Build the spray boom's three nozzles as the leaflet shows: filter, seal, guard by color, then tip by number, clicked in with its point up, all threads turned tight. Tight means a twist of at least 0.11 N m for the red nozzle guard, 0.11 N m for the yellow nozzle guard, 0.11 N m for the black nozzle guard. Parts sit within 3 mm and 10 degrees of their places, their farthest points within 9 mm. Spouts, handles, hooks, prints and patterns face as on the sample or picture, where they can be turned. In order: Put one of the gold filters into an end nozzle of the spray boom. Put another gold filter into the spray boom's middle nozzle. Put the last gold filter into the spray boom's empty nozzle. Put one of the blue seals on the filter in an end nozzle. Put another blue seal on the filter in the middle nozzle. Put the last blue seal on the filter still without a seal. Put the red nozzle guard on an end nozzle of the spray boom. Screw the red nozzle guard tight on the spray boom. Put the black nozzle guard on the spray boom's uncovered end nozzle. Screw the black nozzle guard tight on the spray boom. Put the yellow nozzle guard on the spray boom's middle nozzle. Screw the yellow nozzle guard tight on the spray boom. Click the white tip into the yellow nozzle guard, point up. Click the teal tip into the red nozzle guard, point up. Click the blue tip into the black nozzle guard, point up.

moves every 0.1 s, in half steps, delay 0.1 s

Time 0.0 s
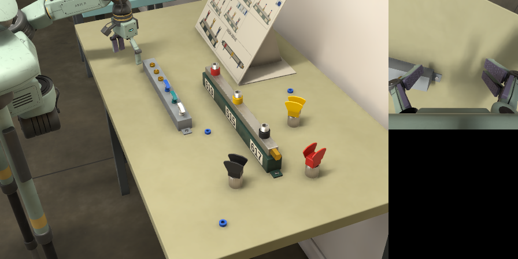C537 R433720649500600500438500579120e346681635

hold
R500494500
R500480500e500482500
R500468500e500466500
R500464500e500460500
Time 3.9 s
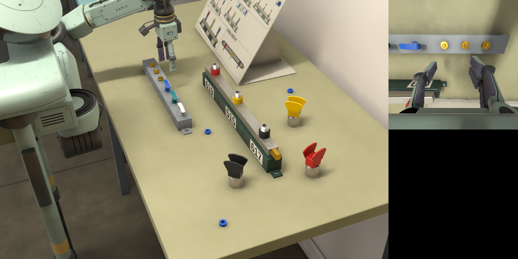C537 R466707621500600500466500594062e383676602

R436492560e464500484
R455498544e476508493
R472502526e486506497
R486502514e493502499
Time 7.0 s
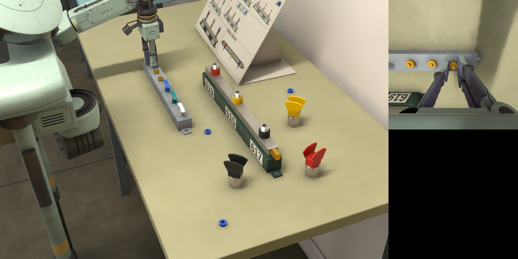C537 R455710631500600500465500594017e376678600

R528426483e537460500
R554442468e555474513
R582460452e573488522
R600478443e586502528
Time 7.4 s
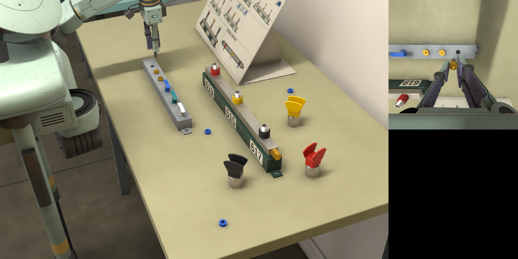C537 R463696626500600500465500594017e387672602

R609488437e592496521
R609488437e592482509
R609472437e595468496
R609460437e601462488
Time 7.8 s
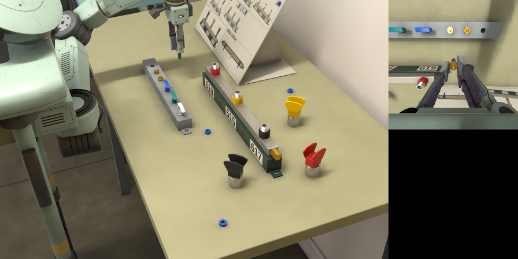C537 R486692613499600500465500594017e408668605

R597466442e592468483
R582484452e582490489
R556498467e557506497
R537504479e534506499
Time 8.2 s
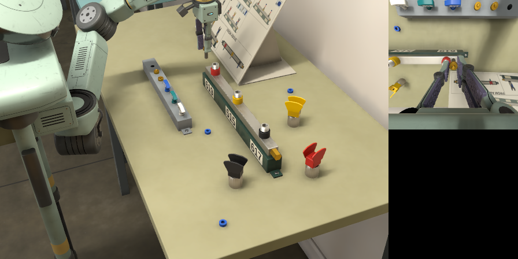C537 R504686603499600500465500594017e423664602

R518504491e514502499
hold
hold
R498500501
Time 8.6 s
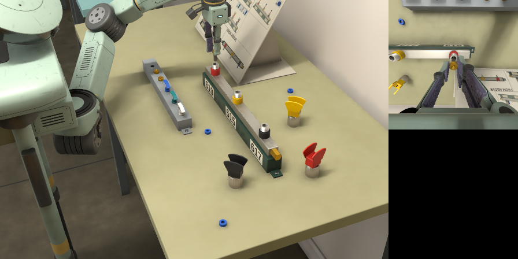C537 R509687600500600500465500594017e427665602

hold
hold
R500516500
R498532501
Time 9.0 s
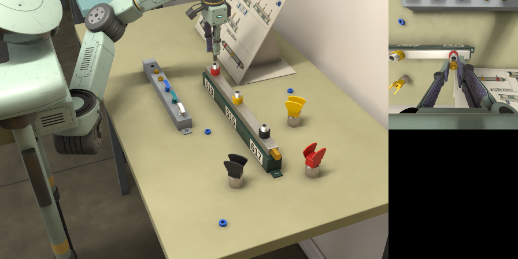C537 R509688600500600500465500594017e427665602

R499542503
R500540500
R500532500
R500520500
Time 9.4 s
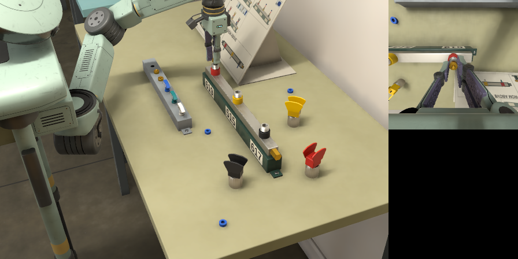C537 R509696600500600500465500594017e425670605

R500510500
R500504500e497496499
hold
hold
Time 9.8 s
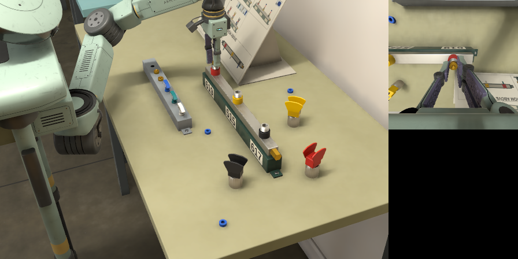C537 R509697600500600500465500594017e425670605

R500504500500500500510
R500504500500500500509
hold
hold
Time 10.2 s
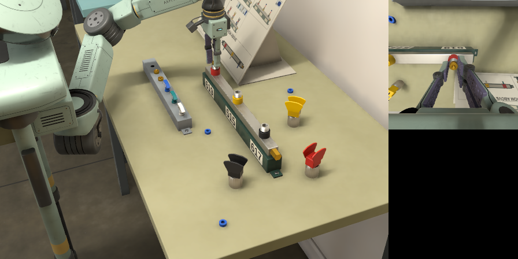C537 R509698600500600500465500594026e425670605

R501498502500500500504
R500480500
R496464500
R476456510
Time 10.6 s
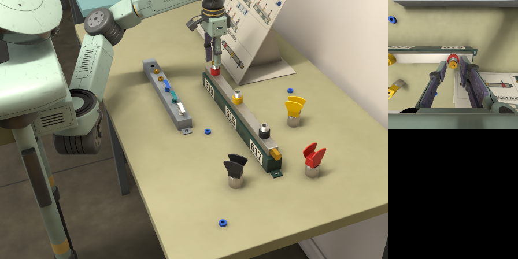C537 R508694600500600500465500594030e425669604

R452462519500500500505
R422484531e431498504
R402508539e407512509
R390524544e394528510
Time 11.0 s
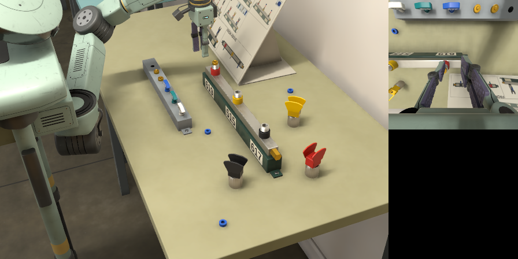C537 R493690606501600500465500594035e411668605

R392534543e393526502
R400546540e392518489
R403554538e401518483
R413556537e406512475
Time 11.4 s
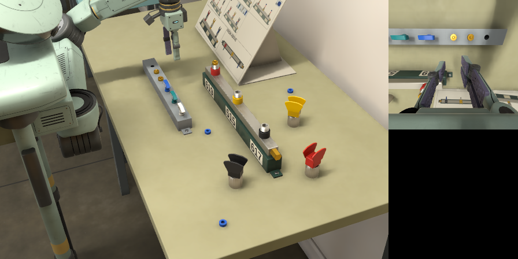C537 R471699615501600500465500594035e388674604

R430548530e426508476
R454538518e453510484
R472528511
R489514504
